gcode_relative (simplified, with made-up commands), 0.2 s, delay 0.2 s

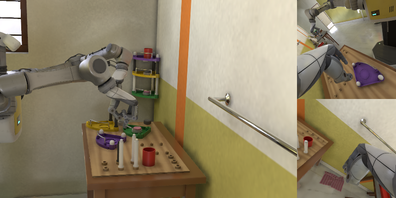R 551 -500 280, 0 0 -100, 100 0 0, 0, tips 22 48 87, 19 51 134, 6 47 80, -11 43 72. L 587 114 242, -1 -2 -100, 38 92 -2, 21, tips 14 -24 135, 17 -77 135, 7 -47 80, -11 -43 71. Base. Camera 364 -1765 663, 20 95 -22, 98 -20 3

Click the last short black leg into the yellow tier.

T2 G91 G1 X-2.6 Y-58.2 Z0.9 A0.0 B0.0 C-1.4 S21.5
